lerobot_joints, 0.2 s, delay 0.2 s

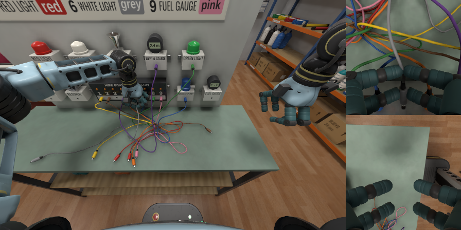R joints 130 76 -105 118 -70 107 41, 375 -319 219, -1 0 -100, -100 -4 1, 25, tips 19 -21 109, 19 21 109, -19 21 109, -19 -20 109. L joints 107 35 -108 83 -77 82 135, 546 172 106, 4 0 -100, 2 100 0, 0, tips 19 7 108, 19 -8 108, -19 -11 108, -19 11 108. Torso joints 645. Base. Head 0 48. Camera 133 -1 503, 67 0 -75, 0 -100 0
{"right_j1.pos": 129.7, "right_j2.pos": 76.4, "right_j3.pos": -105.0, "right_j4.pos": 117.9, "right_j5.pos": -70.2, "right_j6.pos": 106.8, "right_j7.pos": 40.8, "right_grip.pos": 23, "right_thumb_x.pos": 18.6, "right_thumb_y.pos": -21.1, "right_thumb_z.pos": 108.9, "right_index_x.pos": 18.6, "right_index_y.pos": 20.6, "right_index_z.pos": 108.9, "right_middle_x.pos": -18.6, "right_middle_y.pos": 21.0, "right_middle_z.pos": 108.6, "right_ring_x.pos": -18.6, "right_ring_y.pos": -20.3, "right_ring_z.pos": 108.9, "left_j1.pos": 106.8, "left_j2.pos": 34.6, "left_j3.pos": -108.2, "left_j4.pos": 83.1, "left_j5.pos": -76.8, "left_j6.pos": 82.0, "left_j7.pos": 134.7, "left_grip.pos": 0, "left_thumb_x.pos": 18.5, "left_thumb_y.pos": 7.1, "left_thumb_z.pos": 108.2, "left_index_x.pos": 18.6, "left_index_y.pos": -8.1, "left_index_z.pos": 108.0, "left_middle_x.pos": -18.6, "left_middle_y.pos": -11.1, "left_middle_z.pos": 107.9, "left_ring_x.pos": -18.6, "left_ring_y.pos": 11.2, "left_ring_z.pos": 107.7, "t1.pos": 644.6, "forward.pos": 0.0, "left.pos": 0.0, "turn_left.pos": 0.0, "pan.pos": -0.1, "tilt.pos": 48.0}

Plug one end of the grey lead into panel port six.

{"right_j1.pos": 129.7, "right_j2.pos": 76.4, "right_j3.pos": -105.0, "right_j4.pos": 117.9, "right_j5.pos": -70.2, "right_j6.pos": 106.8, "right_j7.pos": 40.8, "right_grip.pos": 23, "right_thumb_x.pos": 18.6, "right_thumb_y.pos": -21.7, "right_thumb_z.pos": 108.7, "right_index_x.pos": 18.6, "right_index_y.pos": 20.7, "right_index_z.pos": 108.7, "right_middle_x.pos": -18.6, "right_middle_y.pos": 21.1, "right_middle_z.pos": 108.5, "right_ring_x.pos": -18.6, "right_ring_y.pos": -20.2, "right_ring_z.pos": 109.0, "left_j1.pos": 106.9, "left_j2.pos": 34.5, "left_j3.pos": -108.1, "left_j4.pos": 82.7, "left_j5.pos": -76.8, "left_j6.pos": 82.1, "left_j7.pos": 134.5, "left_grip.pos": 0, "left_thumb_x.pos": 18.6, "left_thumb_y.pos": -0.1, "left_thumb_z.pos": 102.8, "left_index_x.pos": 18.6, "left_index_y.pos": 3.3, "left_index_z.pos": 99.7, "left_middle_x.pos": -18.6, "left_middle_y.pos": 0.6, "left_middle_z.pos": 99.6, "left_ring_x.pos": -18.6, "left_ring_y.pos": -0.5, "left_ring_z.pos": 99.4, "t1.pos": 644.6, "forward.pos": 0.0, "left.pos": 0.0, "turn_left.pos": 0.0, "pan.pos": -0.1, "tilt.pos": 48.0}
